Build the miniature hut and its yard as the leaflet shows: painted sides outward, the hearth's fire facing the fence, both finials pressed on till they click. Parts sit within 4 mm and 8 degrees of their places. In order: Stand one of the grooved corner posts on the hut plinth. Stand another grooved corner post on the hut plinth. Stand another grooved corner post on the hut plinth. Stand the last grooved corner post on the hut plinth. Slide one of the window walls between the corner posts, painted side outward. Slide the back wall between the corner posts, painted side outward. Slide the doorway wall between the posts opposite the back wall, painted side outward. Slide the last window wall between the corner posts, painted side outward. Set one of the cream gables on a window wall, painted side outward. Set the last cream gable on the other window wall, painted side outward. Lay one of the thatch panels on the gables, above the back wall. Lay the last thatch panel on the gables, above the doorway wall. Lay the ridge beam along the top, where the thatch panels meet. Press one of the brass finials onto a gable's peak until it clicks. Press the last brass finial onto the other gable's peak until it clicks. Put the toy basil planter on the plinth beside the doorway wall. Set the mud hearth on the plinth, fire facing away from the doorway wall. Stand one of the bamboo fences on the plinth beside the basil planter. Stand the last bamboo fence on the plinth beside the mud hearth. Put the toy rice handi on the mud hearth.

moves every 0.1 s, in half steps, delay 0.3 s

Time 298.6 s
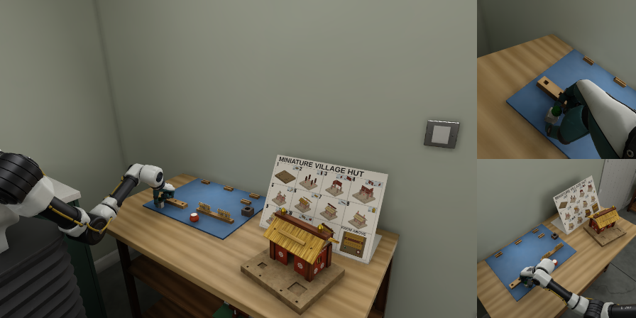C520 R401658558476597510537500593020t515523624i515572625m506544574r490541566l479539560e368630462

Rt500503500i501494500
Rt500503500i501494500
Rt500504500i500496500
Rt500503499i500496498m500500499
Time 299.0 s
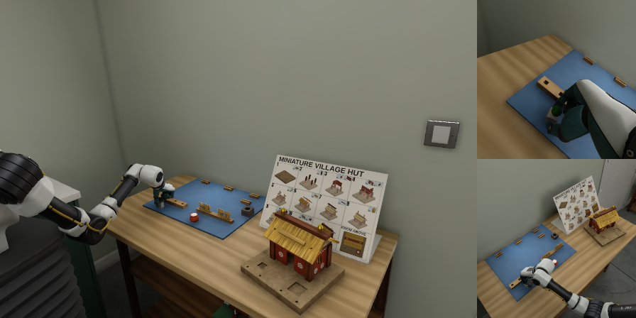C520 R401658558476597510537500593012t515527624i515564626m506544574r490541566l479539560e368630462

Rt500506498i501492497m500500497r500500497l501501498
hold
Rt500508498m500500497l501500497
Rm500500497r500500497l500500498
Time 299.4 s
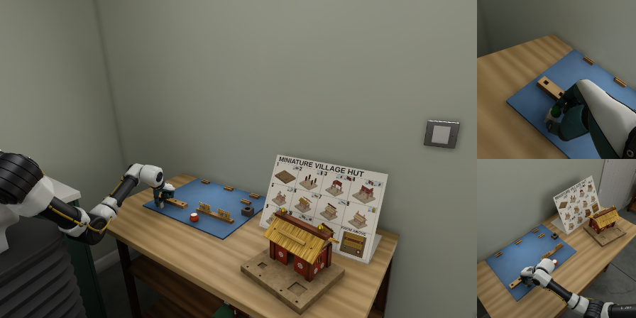C520 R401658558476597510537500593010t515528624i515562626m506544574r490541566l479539560e368630462

Rm500500497l500500498
Rm500500497r500500497l500500498
hold
R498494500t501508499m500500497r500501497l500501498
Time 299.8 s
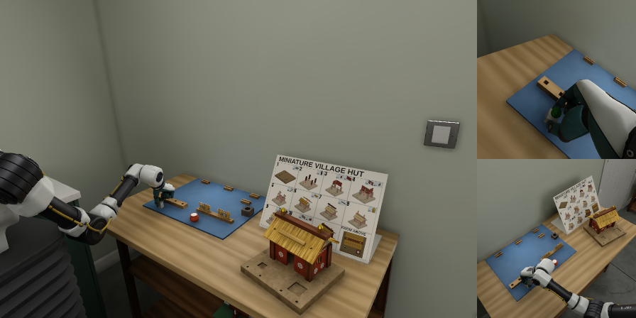C520 R401658558476597510537500593010t515528624i516561625m506544570r490541562l479539556e368630462

R498478500
R498458500
R496428499m500500498r499501499l500501498
R496406499
R496394499
